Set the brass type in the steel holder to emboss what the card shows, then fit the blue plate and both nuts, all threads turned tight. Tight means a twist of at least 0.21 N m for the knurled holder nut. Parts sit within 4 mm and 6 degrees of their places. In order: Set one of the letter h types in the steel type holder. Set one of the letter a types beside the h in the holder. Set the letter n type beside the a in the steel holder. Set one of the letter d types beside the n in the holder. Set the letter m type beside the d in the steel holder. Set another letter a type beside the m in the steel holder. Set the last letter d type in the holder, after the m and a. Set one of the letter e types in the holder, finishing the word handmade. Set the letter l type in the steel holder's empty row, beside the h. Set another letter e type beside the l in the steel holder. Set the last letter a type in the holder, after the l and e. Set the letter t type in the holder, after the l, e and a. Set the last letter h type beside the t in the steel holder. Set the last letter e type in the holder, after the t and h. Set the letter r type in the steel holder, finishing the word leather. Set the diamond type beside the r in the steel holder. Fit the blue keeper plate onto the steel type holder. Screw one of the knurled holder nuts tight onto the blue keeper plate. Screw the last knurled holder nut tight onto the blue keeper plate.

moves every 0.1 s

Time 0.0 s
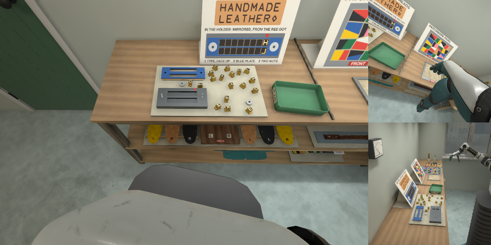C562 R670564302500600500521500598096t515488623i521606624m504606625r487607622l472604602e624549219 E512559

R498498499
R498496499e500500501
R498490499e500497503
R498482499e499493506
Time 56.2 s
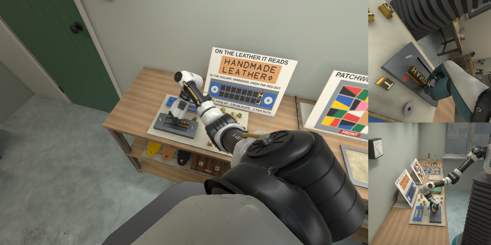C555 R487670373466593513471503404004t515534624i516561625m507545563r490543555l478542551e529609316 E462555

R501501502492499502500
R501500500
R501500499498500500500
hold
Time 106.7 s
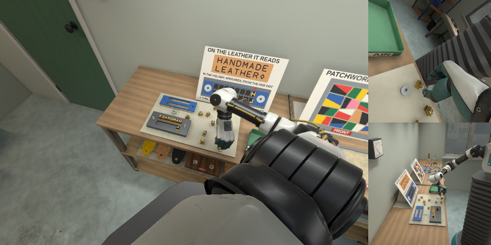C555 R540665336481598495524500403015t515526624i515568626m507543574r490540566l479539560e583597299 E462555

R500511498
R500515498
R500514499t500505500i500493500
R500512499
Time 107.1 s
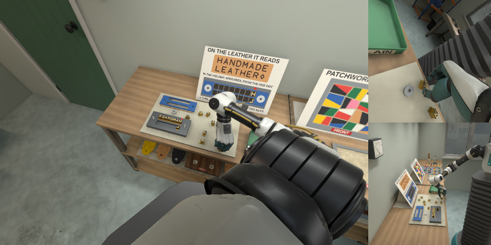C555 R541670336481598495524500403014t515527624i515567626m507543574r490540566l479539560e580602297 E462555

R500509499t500505500i501493499
R499505500t499504500i500497499
Rt500504499i501493498r500500499
Rt501511496i502486496m500500497r500500497l500500498
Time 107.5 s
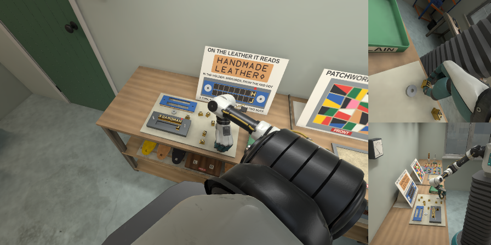C555 R541673336481598495524500403006t515531625i516561625m507544574r490540566l479539560e578605296 E462555

Rt502518494i503480493
Rt502519494i503481493m500500497r500500497l501500497
Rt502520494m500500497r500500497
R499498499t502518494m500500497r500500497l501501498
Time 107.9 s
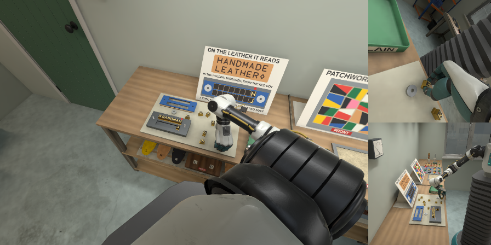C555 R541673336481598495524500403005t515531624i516559625m507544570r490540563l479539557e578605296 E462555

Rt502516494i503484494m500500497r500500497l500500498
Rt502514495i503486495m500500497r500500497l500500498
R500498500t501512496i502488496m500500497l500500498
Rm500500497r500501498l500501498
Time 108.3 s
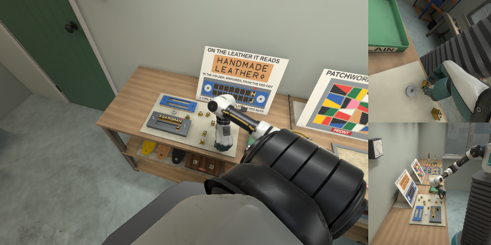C555 R541673336481598495524500403005t515531624i517559625m507544566r490540559l479540554e578605296 E462555

R500496500t502515496i502486495m500500497r500501498l500501498
R499491500m500501498
R499485499r499501499l500501499
R499480499t502514496i501486495l500501499
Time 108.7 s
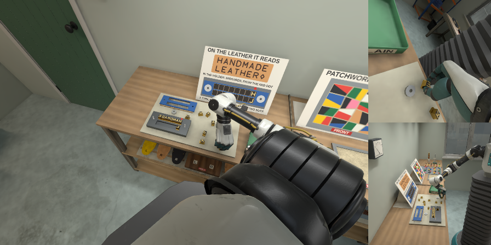C555 R541671336481598495524500403005t515532624i517559625m507545563r490541557l478541552e580602297 E462555

R498478501501502500500t502513496i501487495r500501499
R497478504501505500500t502512497i501488496r500502499
R496481507500510500500
R496486510500514500500t501511497
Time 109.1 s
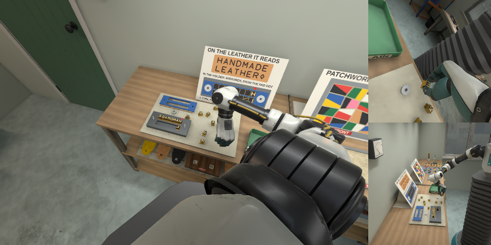C555 R540662337481598498517501401006t516531624i516559625m507545563r490543556l478542551e586593301 E462555

R495491511500517500500i502489497
R494495512500519500500t501510497i502490497
R493497513501520500500t501509497i502491497
R493498513501519500500t501507498i501492497
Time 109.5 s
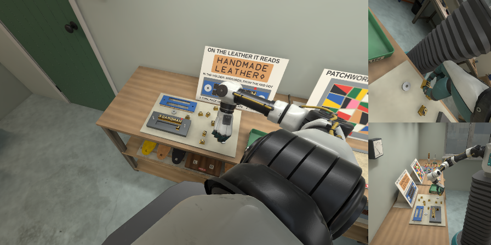C555 R538660343482598503491501400006t516531624i516559626m507545563r490543556l478542551e588587304 E462555

R494498512501519500500t500506498i500494498
R493498512501519500500t501509497i501491497r500500501
R493497512501519500500t501514496i502487496
R493497512501519500500t502517495i503484494
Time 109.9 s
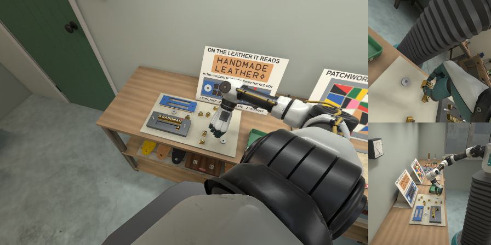C555 R536660348484598509465502406006t516531624i516559625m507545563r490543557l478542551e589584306 E462555

R493497512501519500500t502519494i503482493r500500499
R492498511501520500500t502517494
R492498511501520500500t501516495i502483494
R492498510501519500500t501515495i502484494
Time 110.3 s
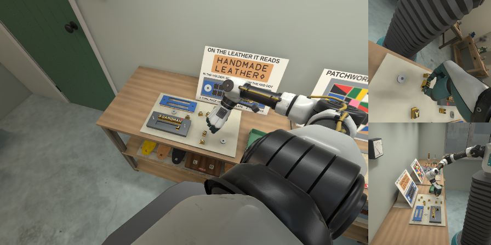C555 R533660353487598514440503420005t516532624i516559625m507545563r490543556l478542551e590580307 E462555

R491498510501519500500t501514496i503485495
R491498510501519500500t501513496i502486495
R491498510501519500500t501512497i502487496
R491498509501519499500t501511497i502488496
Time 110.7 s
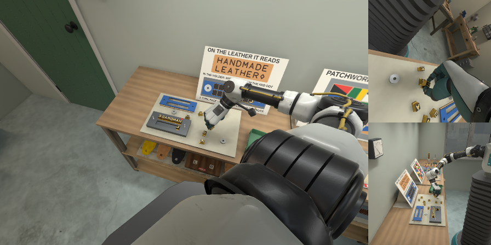C555 R530660357491598517423504436005t516532624i516559625m507545563r490543556l478542551e591577307 E462555

R491498508501519499500t501510497i502489496
R490497508501519500500t501509498i502490497
R490498508500519500500t501508498i501491497
R490498508500519499500t501510497
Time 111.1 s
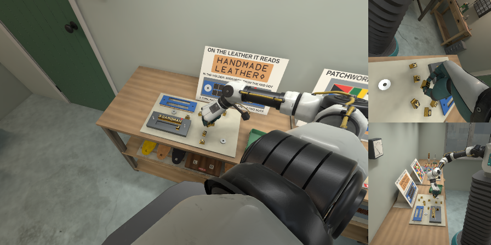C555 R527660361498598519407505463006t516531624i516559626m507545563r490543556l478542551e592576307 E462555

R489499507501519499500t501509497
R489498507501519499500
R489499506500520499500t501510497i502490496
R488498506500520499500t501514496i502487495
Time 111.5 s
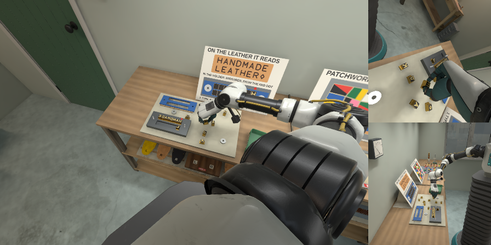C555 R523659365505598519401507490006t516531624i516559625m507545563r490543556l478542551e592581304 E462555

R488499505501519499500t501517495i503484494
R487498505501519499500t501519494i503482493
R488499504500519499500
R487498504500520500500t502519494i503481493
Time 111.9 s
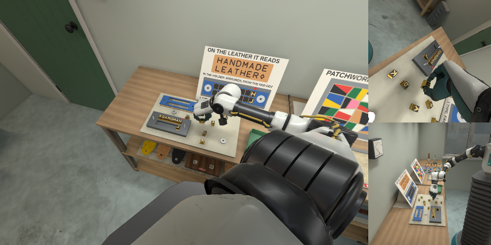C555 R519659366510598518401508513005t515532624i516559625m507545563r490543556l478542551e588592298 E462555

R487499503500520500500
R486499503500520499500
R486499503500519499500t502516495i503484494
R486498502500519499500t501513496i502486495
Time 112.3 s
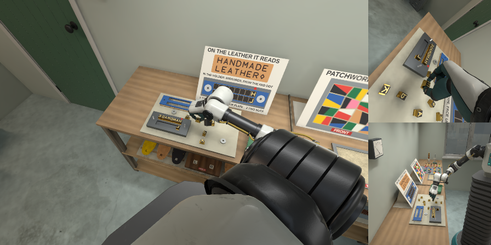C555 R515660368515598513409509540005t516532624i516559625m507545563r490543556l478542551e580605292 E462555

R487499502500519499500t501511497i502488496
R486499502500519499500t501510497i502489496
R486500501500519498500t501509498i502490497
R486499500500519498500
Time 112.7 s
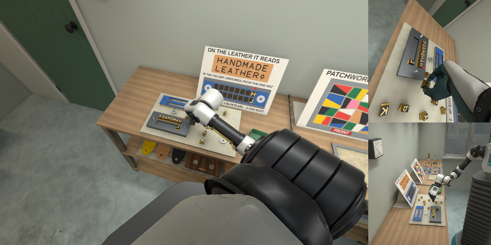C555 R510660369519598508423509563006t516531624i516559625m507545563r490543556l478542551e566617287 E462555

R486499500500519499500t501510497
R485499500500519499500t501509497i501491497
R485499500500519499500t501508498i501492497
R485499499499519499500
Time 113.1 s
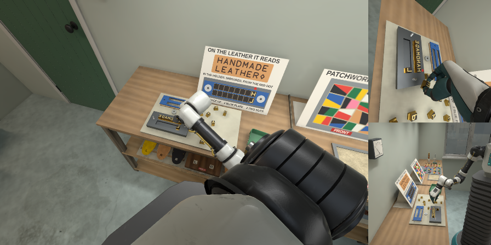C555 R504660369522598501446511584006t516531624i516559625m507545563r490543556l478542551e550624283 E462555

R485499499499519499500t501512497i501489496
R485500498500519499500t501516495i502486495
R485500498500519499500t501517495i502484495
R486499497499519500500
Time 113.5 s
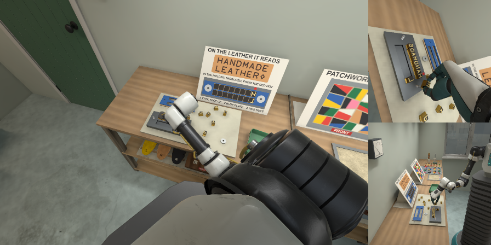C555 R499660368522598495468512594006t516531624i516559625m507545563r490543556l478542551e534627281 E462555

R485498498499519500500t502515495i503485494
R485499497500519499500t501511496i502487495
R485500497500519499500t501508498i502491497
R485499496499519500500
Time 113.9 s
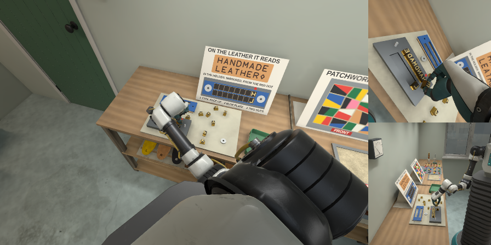C555 R492661367519597488498513599006t515531624i516559625m507545563r490543556l478542551e522627281 E462555

R486499497499519500500t501513496i502488496
R486501497500518500500t501514496
R488504497500515500500i501487496
R491506497500511500500i502487496
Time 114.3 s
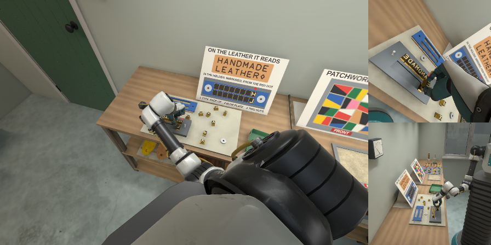C555 R487661366515597483520514597006t515531624i516559625m507545563r490543556l478542551e513625282 E462555

R494505498500507500500t501512497
Rt501510497i502489496
R499499499500501500500t501508498i501491497
Rt501507499i501493498
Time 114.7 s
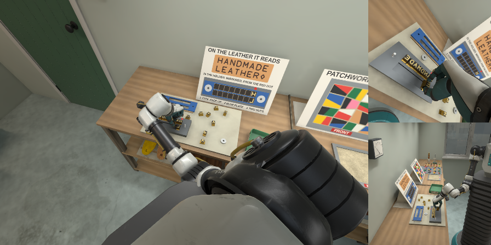C555 R485663366514597482529514595006t515531624i516559626m507545563r490543556l478542551e511625282 E462555

Rr500500501
Rt501507498m500500501l500500501
Rt501505498i501494498m500500502
Rt500504499i500495499m500499503r500499502l501499502
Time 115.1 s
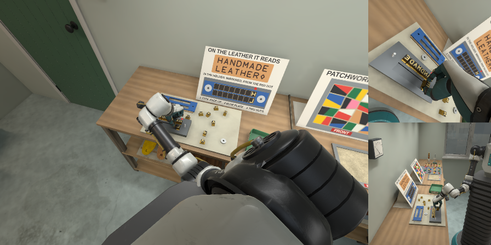C555 R485663366514597481529514595006t516531624i516559626m507545564r490543557l478542552e510625282 E462555

R501498498t500503499i500496499m500499503r500499503l501499503
Rt501508498i501492498
Rt500507498i501493497m499500500r499500500l501500500
Ri501493498r500500499l500500499
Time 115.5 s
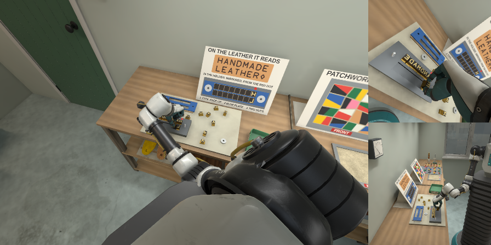C555 R486663365514597481529514595006t516530624i516559626m507544567r490542560l479541554e511625282 E462555

R499499499t500506499i501494499
Rt501511497i502491497
R500502499499499500500t501513497i502488496m500501499r500501499
R501506499t501509498i501491497m500501498r500501498l500501499
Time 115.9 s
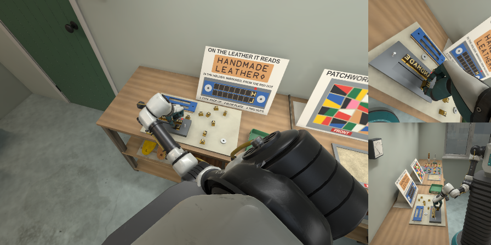C555 R485664365514597481528514595006t516531624i516559626m506544566r490542559l478540553e511625282 E462555

R502509499t501507498i501493498
R502508499t501506498i501494498r499500500
R502506499t500504499i500495499m500499502r500499501l501499501
R501504499i500496499m500499503r500499502l501499502
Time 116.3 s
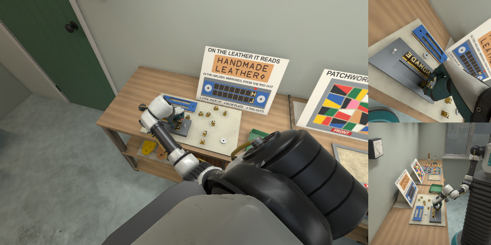C555 R486668365514597480528515595007t516530624i516559626m506545565r490542558l478541553e512625282 E462555

R501502500t500507499i500494498r500499502
R500500501501500500500t501505499i501495498
R500499500505500499500i501496499m500500501r500500501l500500501
R499500497509500497500t500503499m500500502r500500502l500500501
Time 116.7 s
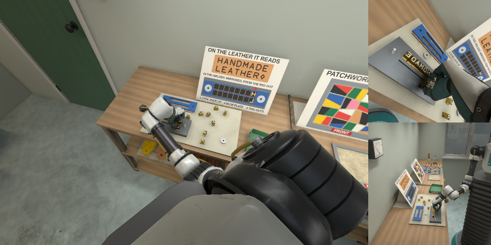C555 R487669366515597483528512595007t516530625i516559626m506544567r490541560l479540554e512626281 E462555

R499502495510500497500t500505499
R499503495508500498500
Rt500504499l501500501
R501501498t500503499i500496499m500500501
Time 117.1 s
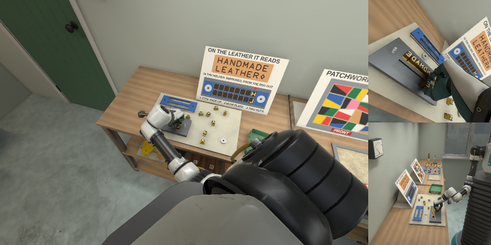C555 R487670365518598494528501596007t516530625i516560626m506544569r490541562l478540555e512627276 E462555

R501501498500500499500r500499501
Ri500497499m500500502l500499501
hold
Rt500506499i500496499
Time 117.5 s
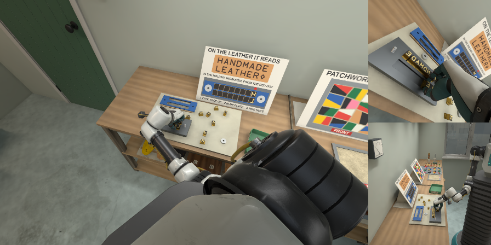C555 R487670365518598494528500596007t516530624i516559626m506544571r490540563l479539557e512627275 E462555

Rt501508498i501494498m500500498r500501499l500500499
Rt500504499i500497499m500500499
R499500499t500499500i501500500m500500501r500499500l500500501
R499498499t500497500i500502500m500500501r500499501l500500501
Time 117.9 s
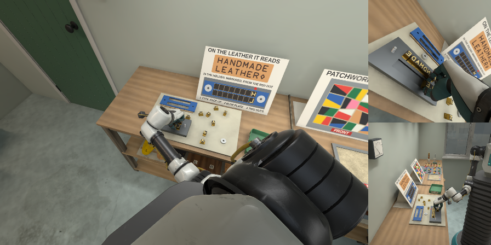C555 R487670365518598494528500596007t516529624i516559626m506544570r490541562l478539556e512627275 E462555

R499497499t500495500i499505500
R499493499
R499486499t500499500i499505500m500500501r500500501
R505482500500499501500t500499500i500506500r500500502l501500501
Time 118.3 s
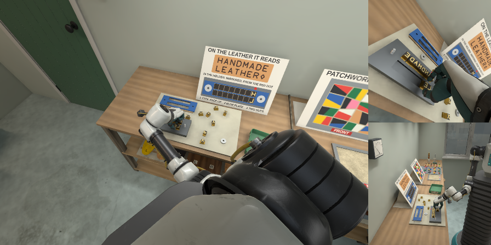C555 R487667365518598494528501596014t515525624i515565626m506544572r490540563l478539557e512627275 E462555

R516481501501498502500t499500500i500504500m500500502l501500502
R530485503501496503500r500500502
R542489505501495504500m500500502
R550494506501494505500t500501500l500500501
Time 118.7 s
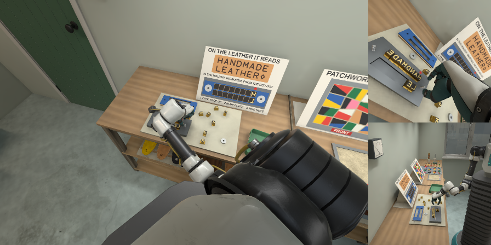C555 R500662367514599496522501597016t515525624i515568626m506544574r490540565l479539559e524628276 E462555

R553496506501494505500r500500501
R554497506501493505500
R554498506502493505500
R552501506501493506500
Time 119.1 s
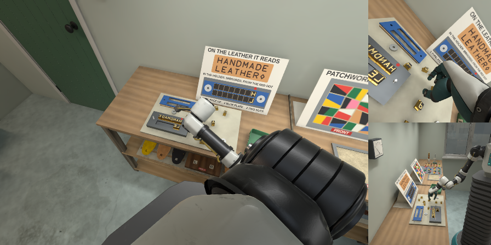C555 R519662370508600499514500599015t515526624i515568626m506544574r490540566l479539559e557623279 E462555

R549504505501494505500
R542505505500495505500
R532506504500496504500
R519505503
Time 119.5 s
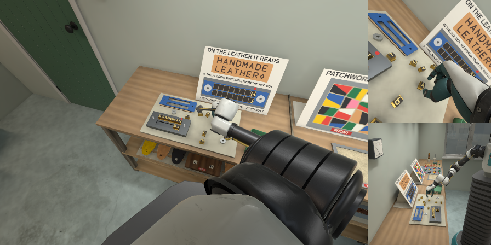C555 R537665372500600499506501600015t515526624i515568626m506544574r490540566l479539559e584605284 E462555

R508503501
R501500500
hold
hold
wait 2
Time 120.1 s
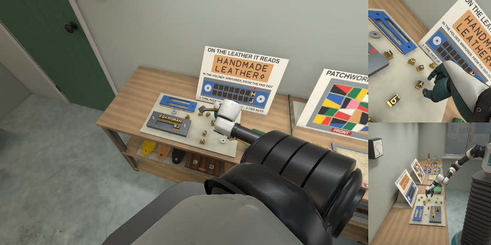C555 R538665372500600499506501600015t515526624i515568626m506544574r490540566l479539559e587602285 E462555

R499500501
hold
hold
hold
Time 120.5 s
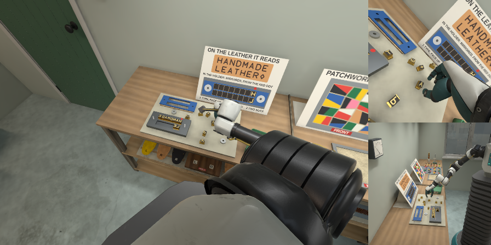C555 R539665372500600499506501600015t515526624i515568626m506544574r490540566l479539559e586603285 E462555

R496504501
R493509501501499500500
R492514501
R495514501t500505500i500494500
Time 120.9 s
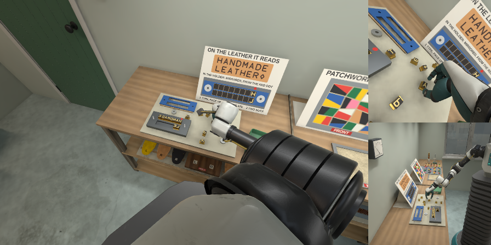C555 R537669373500600500505500600015t515526624i515568626m506544574r490540566l479539559e582608283 E462555

R497512501
R498508500t500505500i500494500
R499504500t500501499i500498499
R499502500t501505498i501494498m500500499r500500499l500500499
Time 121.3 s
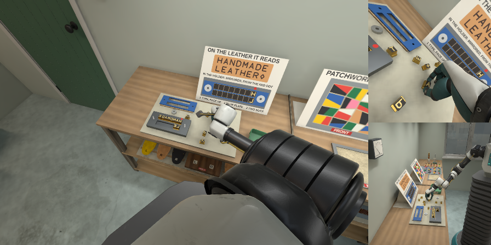C555 R536673373500600500505500600007t515530624i515561625m506544574r490540566l479539559e578611281 E462555

Rt501512496i502488496m500500497r500500497l500500497
R499499499t502519494i503482493l501500497
Rm500500497r500500497
R499497499m500500497r500500497l501501498
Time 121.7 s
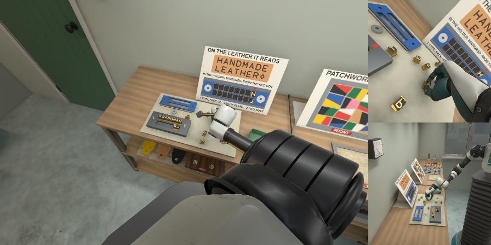C555 R536673373500600500505500600005t515532624i516560625m506544571r490540563l479539556e578611281 E462555

R499493500m500500497r500500497l501501498
R499488500m500500497r500500497l500500498
R499483500m500500497r500500497l500500498
R497478500
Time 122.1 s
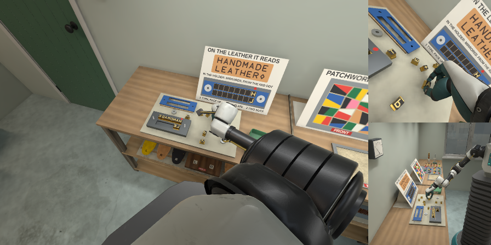C555 R536669373500600500505500600005t515532624i516560625m507544567r491540559l479540553e581609282 E462555

R490477499499501500500m500500497r500501498l500501498
R480479497498503500500
R468483497497504500500m500500497r499501498
R459487496497505500500
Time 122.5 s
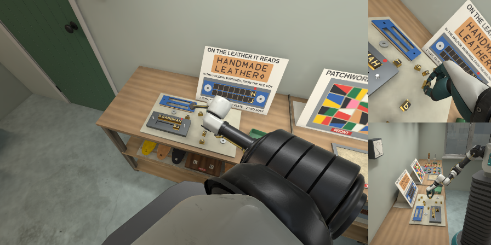C555 R529662372500600498508502600005t515532624i516560625m507544564r490541557l479541552e577611284 E462555

R454491495497505500500m500501498r500501499l500501499
R452494495497506500500
R452497495496506500500
R452498495496506501500r499502499
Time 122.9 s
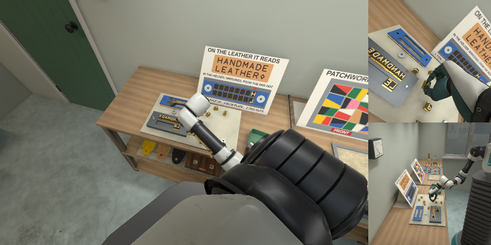C555 R508660370499600493517507598005t515532624i516560625m507545562r490542556l478542551e550625282 E462555

R453499495497506501500
R454501494497506500500
R455503494497505500500
R458505495497505501500
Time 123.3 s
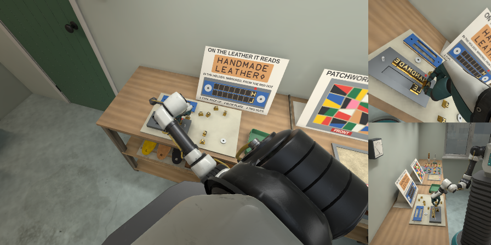C555 R490661368497599488525512596005t515532624i516560625m507545562r490543556l478542551e525627281 E462555

R467506496498504501500
R476507497499503501500
R488504498
R496501498
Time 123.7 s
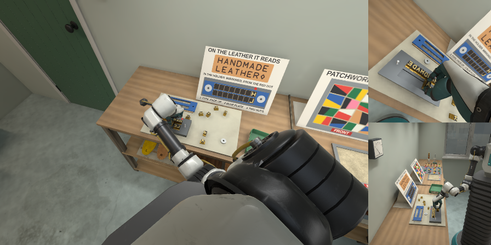C555 R482664367496599487528514595005t515532624i516560625m507545562r490543556l478542551e515626280 E462555

hold
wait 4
R500498498
hold
hold
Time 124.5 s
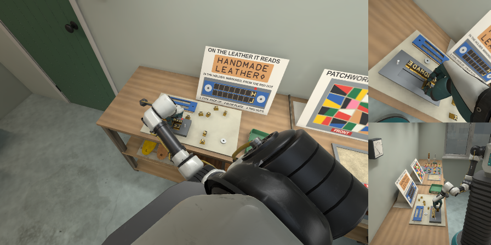C555 R482664366496599487528514595005t515532624i516560625m507545562r490543556l478542551e515626280 E462555

hold
R500502499
R500506498
R501508498
R501508498
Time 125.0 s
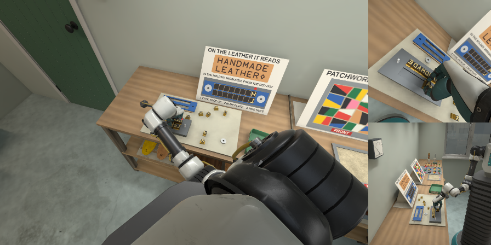C555 R482666366496599487528514595005t515532624i516560625m507545562r490543556l478542551e516627279 E462555

R501507499501499499500
R501505499
R500501500500500500500
R500499502501501500500
